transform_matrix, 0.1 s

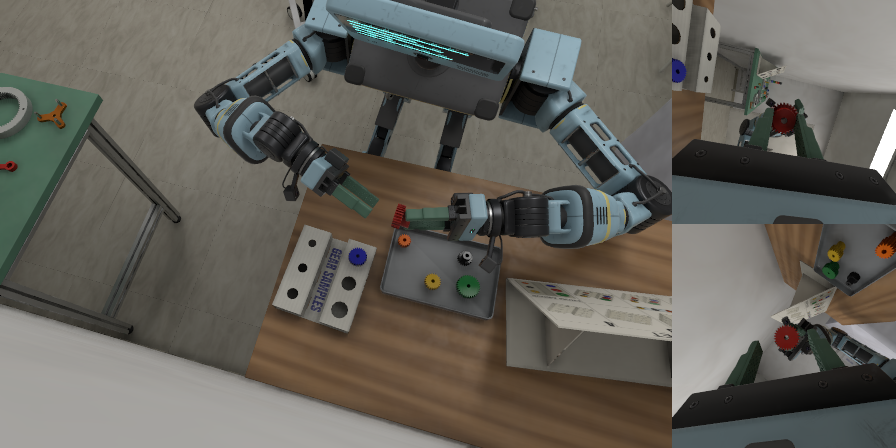R 557 -14 1035, 27 94 -22, -65 0 -76, 64. L 558 69 1032, 34 -94 -1, 0 -1 100, 30. Base. Camera 887 71 1792, -34 -16 -93, -34 94 -3
right matrix: 0.714 -0.646 0.269 0.557 -0.350 0.003 0.937 -0.014 -0.606 -0.763 -0.224 1.035; gripper: 0.064
left matrix: 0.939 0.005 0.343 0.558 0.343 -0.009 -0.939 0.069 -0.001 1.000 -0.010 1.032; gripper: 0.030
base: 0.000 0.000 0.000

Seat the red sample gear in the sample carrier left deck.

right matrix: 0.716 -0.645 0.268 0.557 -0.350 0.001 0.937 -0.013 -0.604 -0.764 -0.225 1.035
left matrix: 0.940 0.004 0.342 0.558 0.342 -0.012 -0.939 0.069 0.000 1.000 -0.012 1.032; gripper: 0.000
